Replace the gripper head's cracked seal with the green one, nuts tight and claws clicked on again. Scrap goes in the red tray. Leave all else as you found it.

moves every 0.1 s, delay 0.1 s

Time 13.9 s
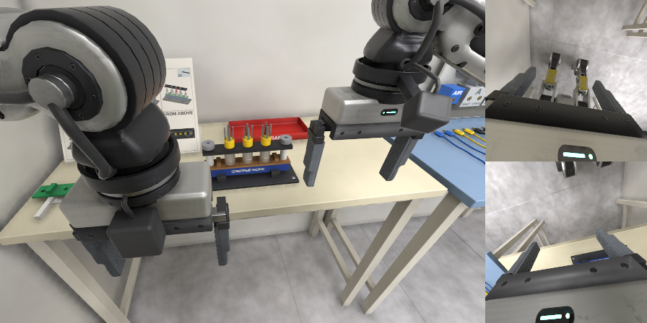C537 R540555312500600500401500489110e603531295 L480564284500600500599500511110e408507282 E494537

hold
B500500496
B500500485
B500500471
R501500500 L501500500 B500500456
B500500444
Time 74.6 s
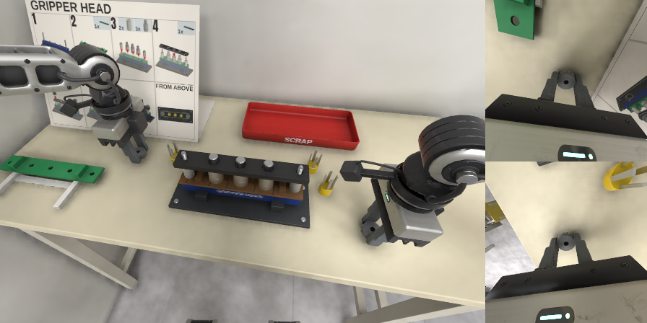C549 R560599292500600500515500599031e625532262 L439599340500600500515500599045e394522287 E501549

hold
hold
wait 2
L500490500500500500512
L502481500e500488498
L508474497
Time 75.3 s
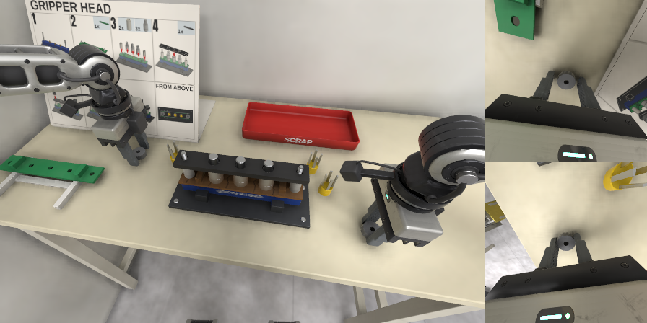C549 R560599292500600500515500599031e625532262 L439596340500600500515500599058e394520286 E501549

L516471492
L529468486
L541466481
L547465479
L547465478
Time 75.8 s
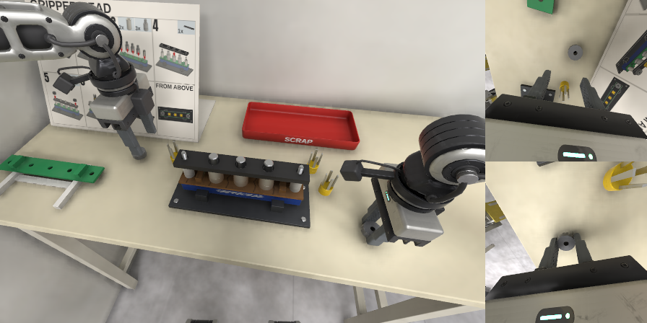C549 R560599292500600500515500599031e625532262 L455578332500600500515500599058e399512288 E501549

L547467478e524478511
L549470477e528476511
L552477476
L553485475
L551489477
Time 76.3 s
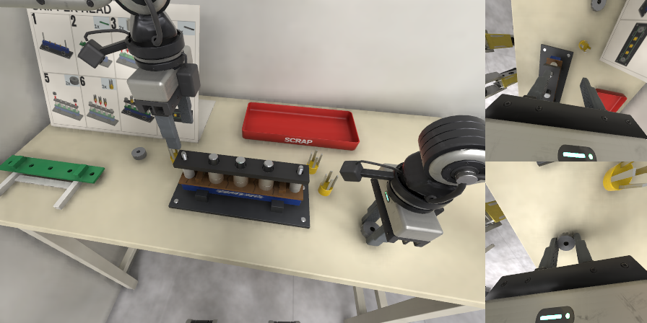C549 R560599292500600500515500599031e625532262 L479565321500600500515500599058e415501295 E501549

L547490478
L538492482
L528497487
L515510494
L505523498e506507505
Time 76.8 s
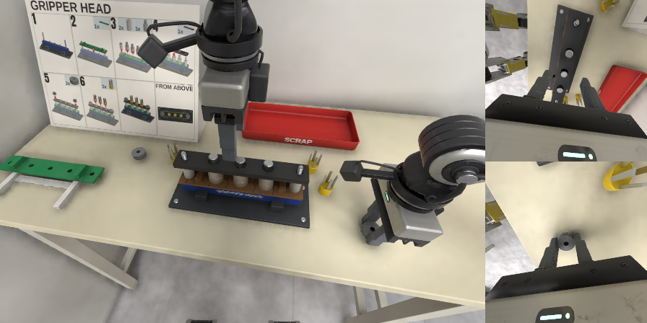C549 R560599292500600500515500599031e625532262 L500562312500600500515500599058e429499299 E501549

L500529500e502510505
L500527500e502509504
L500521500e502510504
L500514500e501507503
L500507500
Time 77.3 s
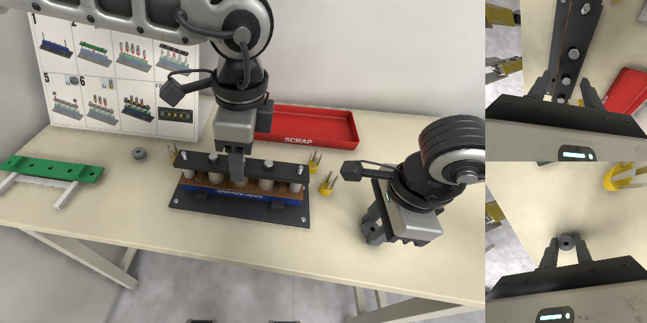C549 R560599292500600500515500599031e625532262 L500575311500600500515500599058e430503301 E501549

hold
hold
hold
R500500500500500500515 L500500500500500500460
L500500500500500500460
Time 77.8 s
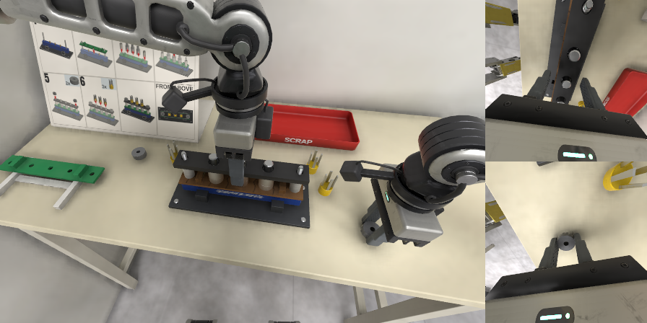C549 R560599292500600500515500599045e625532262 L500576311500600500515500599043e431504302 E501549

L500500500500500500460
L500500500500500500490
L500500500500500500490
L500500500500500500490
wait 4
R500497500 L500487500
R500492500 L500474500
R500489500 L500464500
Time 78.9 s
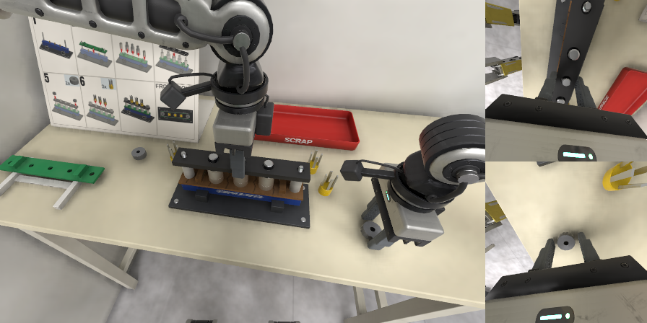C549 R560597292500600500515500599046e625532262 L500569311500600500515500599036e430501301 E501549

R500489500 L500464500
L500476500
hold
R500500500
hold
R498498500 L498500500
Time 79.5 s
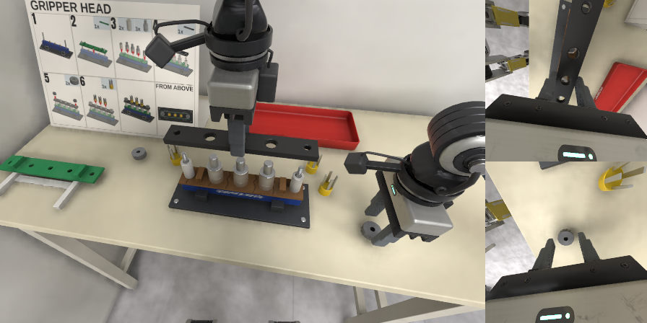C549 R560595292500600500515500599046e625531262 L500561311500600500515500599036e429498299 E501549

R493490502 L489503497
R485481506e491490519 L477506493e490501497
R473473510e483485532 L464509487e466502489
R463469514 L455513484e456506484
R457467516 L452521484e454512482
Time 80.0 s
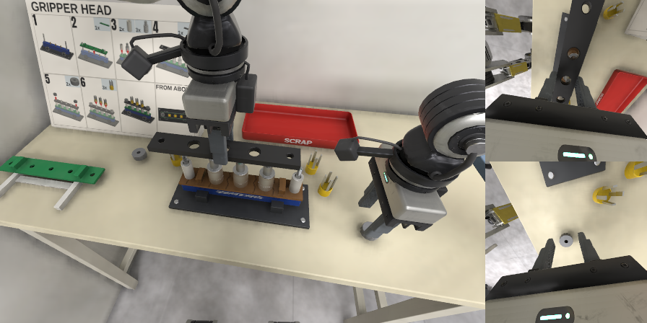C549 R552586295500600500515500599046e618526274 L489564307500600500515500599036e415499294 E501549

R455465517 L455528485
R454466517 L460537485
R452468518 L463541487
R452478518 L466541488
R454489517 L470538489
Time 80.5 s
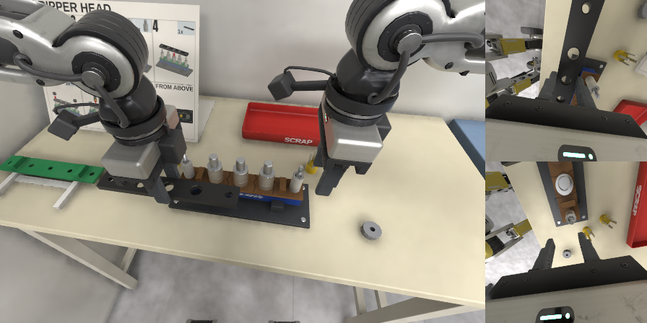C549 R527568304500600500515500599046e596516294 L466582300500600500515500599036e396511286 E501549

R462496514 L477530491e482515487
R471501511 L483523494e488510490
R485514506e485504507 L491519497
R496527502e496509503 L497518499500500501500
R501531500 L500514500
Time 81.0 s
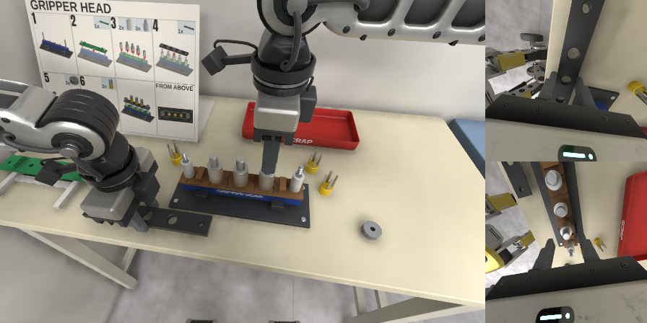C549 R512570310500600500515500599046e583517301 L457596296500600500515500599036e391517282 E501549

R501529500 L500509500
R500522500
R500515500 L500501500
R500508500
hold
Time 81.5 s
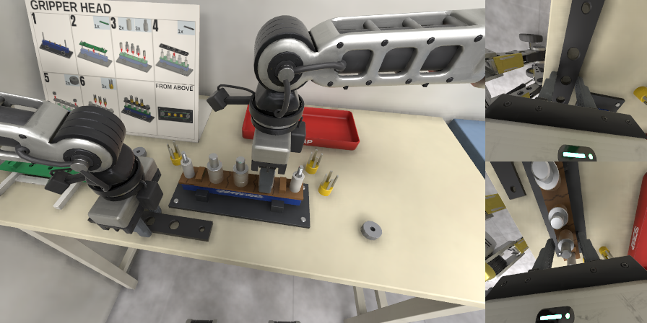C549 R512582310500600500515500599046e583522301 L457600296500600500515500599036e391518283 E501549

hold
hold
R500500500500500500460 L500501500500500501515
R500500500500500500460
R500500500500500500463
hold
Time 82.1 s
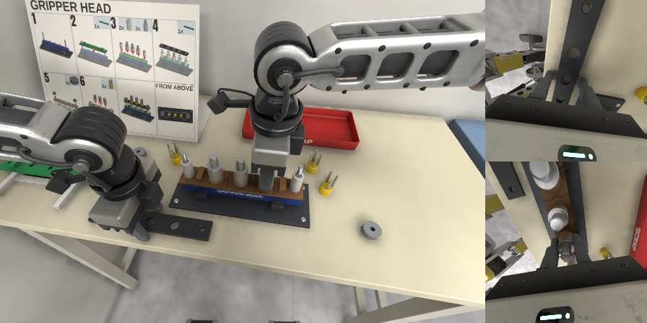C549 R512582310500600500515500599027e583522301 L457600296499600500515500599051e392518283 E501549

hold
hold
R500486500 L500497500
R500472500 L500494500
R501463500 L500492500
R501464500 L500492500
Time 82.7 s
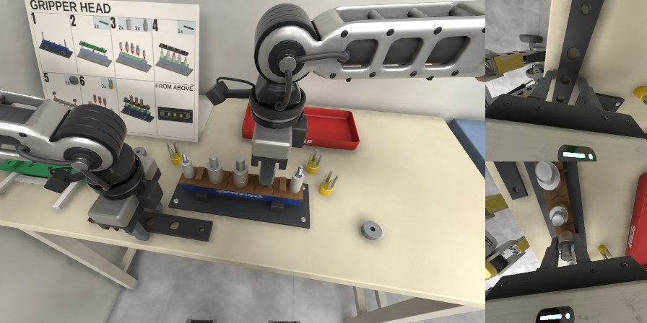C549 R512575310500600500515500599027e584517301 L457598296499600500515500599051e391517283 E501549

R500476500 L500495500
hold
hold
R500500500
R502499500 L500498500
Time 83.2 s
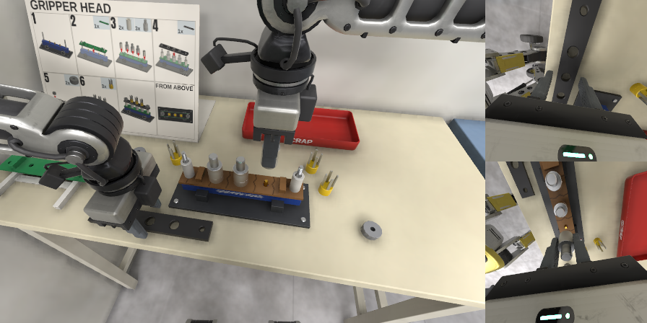C549 R512567310500600500515500599027e583515300 L457596296499600500515500599051e391517282 E501549

R510495498 L503490502
R521491496 L507479504
R534491494 L513468507
R542496493 L517462509
R545508492 L521458511e514476507
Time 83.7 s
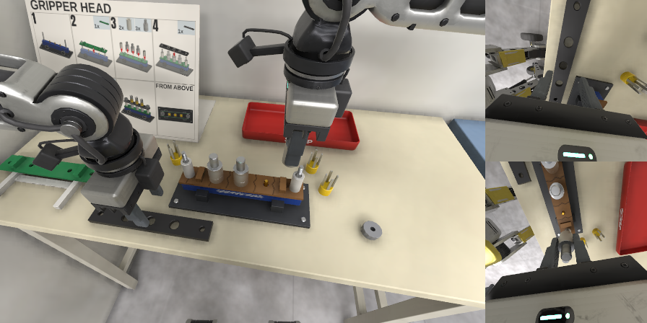C549 R527564307499600501515499599027e596515294 L463582300499600500515500599051e394511284 E501549

R544522492 L523457512500500499500e519475507
R540533493 L529462515e525478512
R535538494 L534471518e532483517
R530539495 L538485520e537489521
R526537495 L537495520e537496521
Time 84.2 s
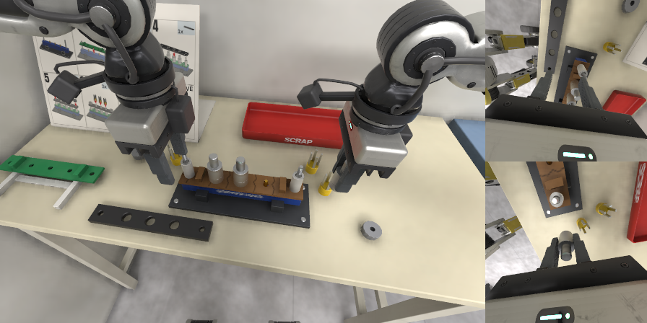C549 R547582304500600500515500599027e613525280 L480567309500600500515500599051e409500291 E501549

R520531496 L531500517e530498516
R513525497 L523502513
R506520499 L512513507
R502518500 L504526503
R500513500 L500532500
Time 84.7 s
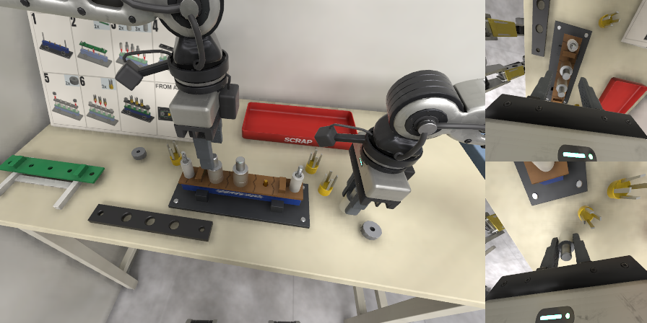C549 R552595303500600500515500599027e618531275 L488574313500600500515500599051e419503298 E501549

R500509500 L499529500
L499521500
L500514500
L500508500
hold
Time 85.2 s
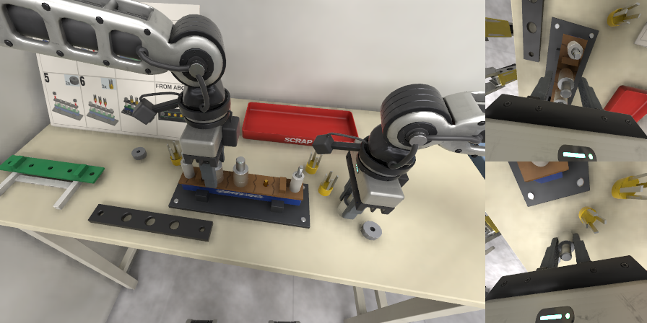C549 R552596303500600500515500599027e618532275 L488583313500600500515500599051e420508300 E501549

hold
L500499500
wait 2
R500501500500500500515 L500500500500500500460
L500500500500500500460
L500500500500500500461
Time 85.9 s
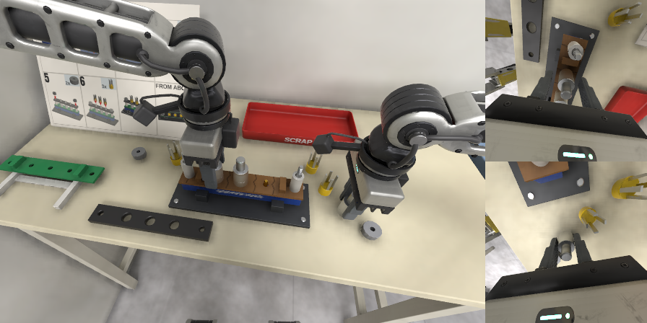C549 R552596303500600500515500599042e618532275 L488582313500600500515500599027e420508300 E501549

hold
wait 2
R500488500 L500487500
R500476500e501487500 L500473500
R500468500 L500463500
R500469500 L500463500
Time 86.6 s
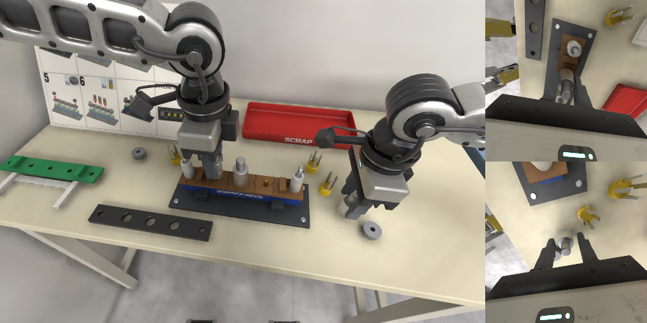C549 R552590303500600500515500599042e618528275 L488576313500600500515500599027e419504298 E501549

R500480500 L500476500
L500491500
hold
hold
R490494501500500500508 L490495504
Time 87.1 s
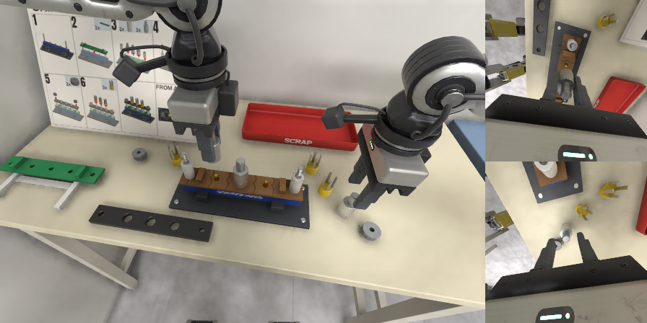C549 R552584303500600500515500599042e618526274 L488567313500600500515500599027e419501297 E501549

R480488503 L479491508
R467485506 L465491513e473501485
R458486508e466488535 L457497516e469505483
R451486508 L455511517e469512485
R448485509 L456525517e472518488
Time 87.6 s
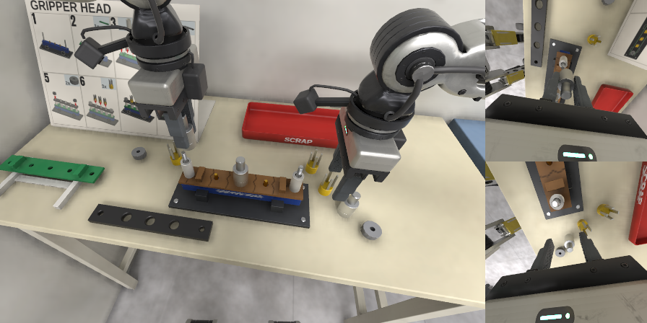C549 R536577306500600500515500599050e604521289 L473564319500600500515500599027e405503290 E501549

R448485509 L460536516e476521490
R449485509 L463539515e480521491
R452486508 L466538513
R456487508 L469535511
R464490506 L475528509
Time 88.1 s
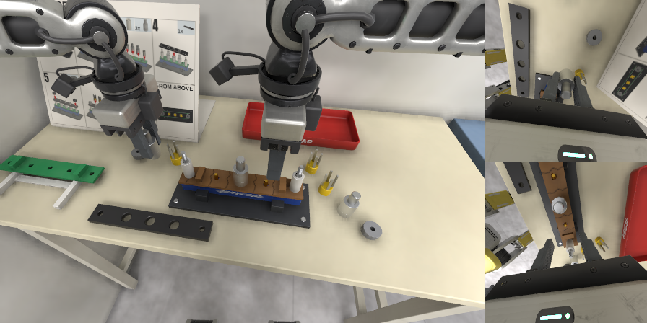C549 R509569310500600500515500599050e579515302 L452583327500600500515500599027e394514285 E501549

R474496504 L481522507
R486510503 L490518504
R496525501 L497518501
R500532500 L500514501
R501529500 L501509500
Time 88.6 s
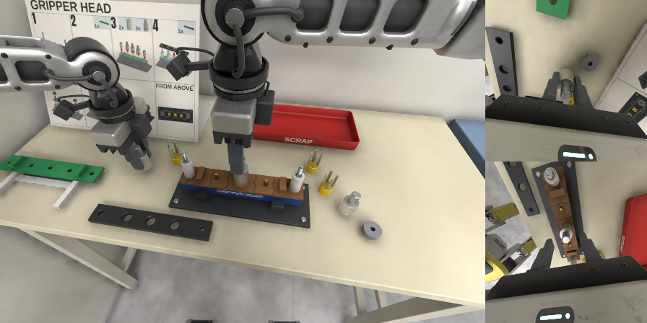C549 R500575312500600500515500599050e572519304 L445595329500600500515500599027e393519285 E501549

R500522500
R500515500
R500507500
hold
hold
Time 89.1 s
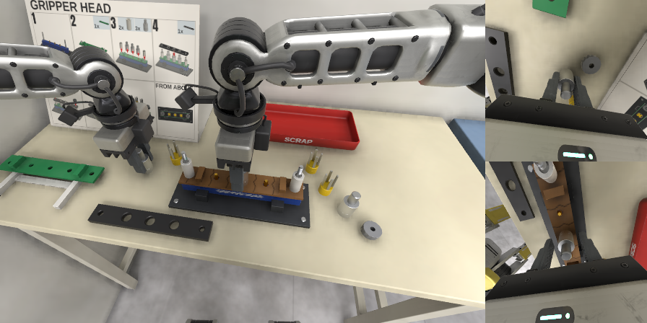C549 R500582312500600500515500599050e572523305 L446596330500600500515500599027e393519285 E501549

R500500500
R500500500500500500460 L500501500500500500515
R500500500500500500460
R500500500500500500460 L500501500
hold
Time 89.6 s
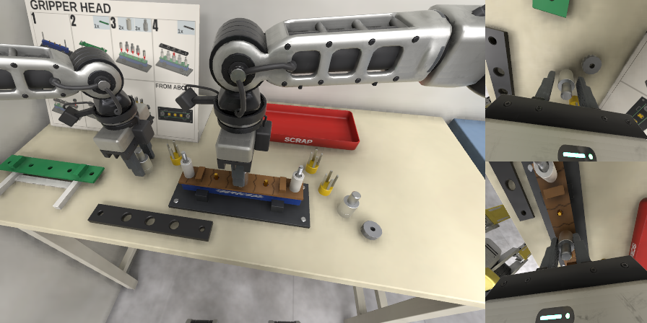C549 R500582312500600500515500599027e572523305 L446596329500600500515500599042e393519285 E501549

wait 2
R500487500 L500488500
R500473500 L500476500
R500462500 L500468500e499484495
R500462500 L500469500
R500475500 L500479500
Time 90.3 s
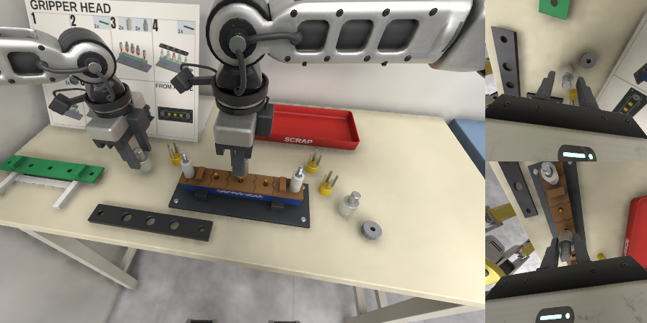C549 R500568312500600500515500599027e572516304 L446585329500600501515499599042e392514283 E501549

hold
hold
hold
hold
R512498500 L509493496
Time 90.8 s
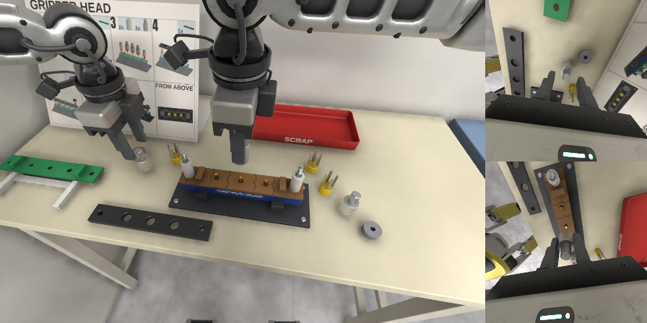C549 R500566312500600500515500599027e572515304 L446583329500600500515500599042e392513283 E501549

R527495500 L519486491
R542492499 L533483485
R551492498e545498482 L542484480
R557496498e550500476 L545485478
R560501498e551505471 L544487478
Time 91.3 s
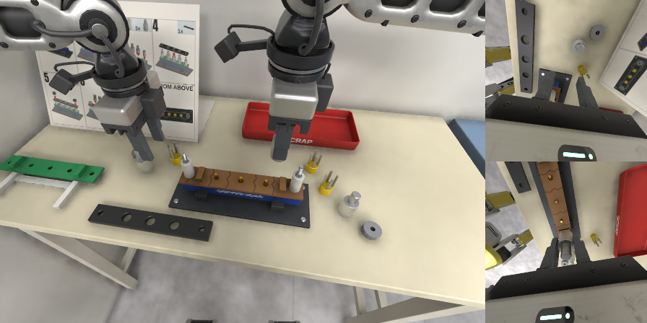C549 R522564311499600501515499599027e593515296 L463575321500600501515500599042e400508288 E501549

R559512498e550512467 L537490482
R556521499 L527495487
R554527499 L514505493
R552529499 L504515498
R544534498 L500520500
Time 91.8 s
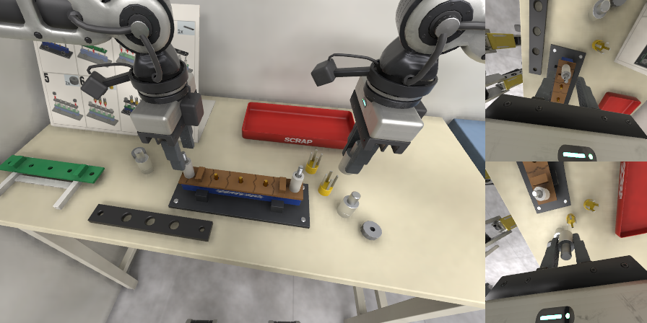C549 R552575310499600500515500599027e616524277 L475575315500600500515500599042e408506293 E501549

R532537499 L500519500
R519535500 L500514500
R508529500 L500509500
R502524500 L499505500
R500520500
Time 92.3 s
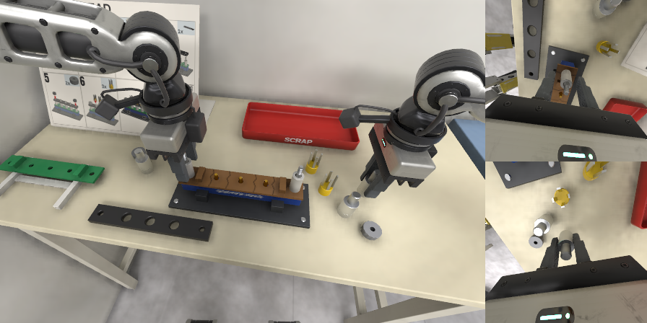C549 R562593310500600500515500599027e621531269 L475582315500600500515500599042e408509294 E501549

R499514500
R499508500
R500504500
R500501500
hold
